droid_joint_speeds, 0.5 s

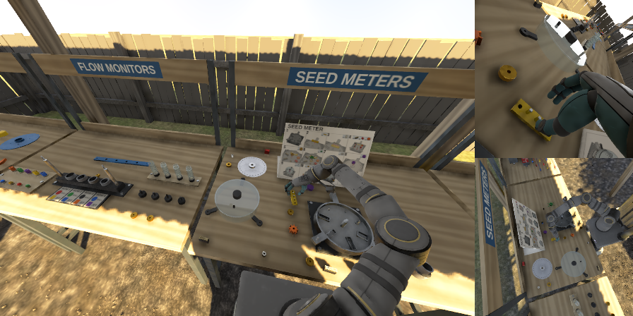R joints -129 -72 -109 72 -27 74 -89, 526 -8 45, 0 4 -100, -8 100 4, 38, tips 13 14 104, 20 65 105, 5 64 105. Torso joints 538. Base. Head 11 41. Camera 23 174 669, 74 14 -66, 18 -98 0

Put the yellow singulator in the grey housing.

[-0.04, -0.08, -0.06, -0.10, -0.02, 0.01, -0.09, 0.53, 0.000, 0.000, 0.000, 0.000, 0.000, 0.000, 0.000, 0.000, 0.000, 0.000, 0.000, 0.000, 0.000, 0.00, 0.00]
